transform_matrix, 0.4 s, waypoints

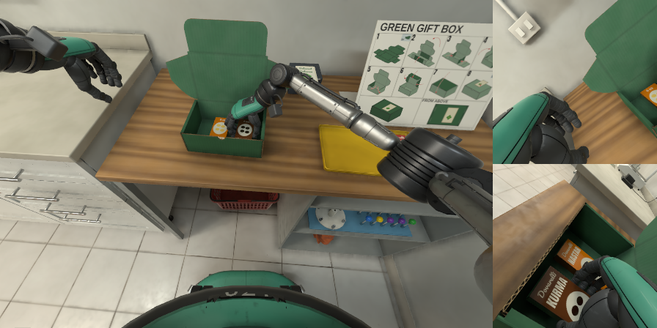R 565 8 24, 0 -1 -100, 11 99 -1, 53, tips 16 11 125, 21 80 126, 4 79 126, -13 79 121, -28 76 109. L 497 296 232, 22 -3 -98, -96 15 -22, 29, tips 15 -25 124, 21 -68 126, 4 -69 125, -12 -70 122, -27 -71 109. Base. Head 0 49. Camera 124 0 480, 57 0 -82, 0 -100 0
right matrix: -0.994 0.110 -0.005 0.565 0.110 0.994 -0.005 0.008 0.004 -0.006 -1.000 0.024; gripper: 0.053; thumb: 0.016 0.011 0.125; index: 0.021 0.080 0.126; middle: 0.004 0.079 0.126; ring: -0.013 0.079 0.121; little: -0.028 0.076 0.109
left matrix: -0.152 -0.964 0.218 0.497 -0.988 0.148 -0.034 0.296 0.001 -0.221 -0.975 0.232; gripper: 0.029; thumb: 0.015 -0.025 0.124; index: 0.021 -0.068 0.126; middle: 0.004 -0.069 0.125; ring: -0.012 -0.070 0.122; little: -0.027 -0.071 0.109
base: 0.000 0.000 0.000
head: -0.001 0.850

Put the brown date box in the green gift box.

right matrix: -0.994 0.110 -0.004 0.565 0.110 0.994 -0.005 0.008 0.004 -0.006 -1.000 0.024; gripper: 0.060; thumb: 0.016 0.009 0.125; index: 0.021 0.083 0.126; middle: 0.004 0.083 0.126; ring: -0.013 0.083 0.121; little: -0.028 0.080 0.109
left matrix: -0.152 -0.964 0.219 0.497 -0.988 0.148 -0.034 0.296 0.001 -0.221 -0.975 0.232; thumb: 0.015 -0.026 0.124; index: 0.021 -0.069 0.126
